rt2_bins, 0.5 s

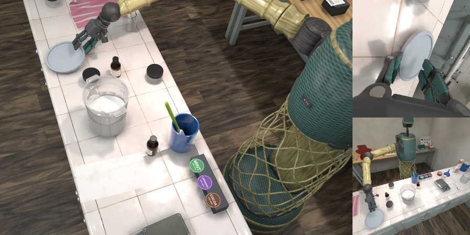R 918 -742 73, 65 -4 -76, 76 -3 65, 51. Camera 1169 494 1359, -33 -46 -83, -90 42 12

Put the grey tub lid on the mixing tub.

0 141 128 176 124 57 129 144
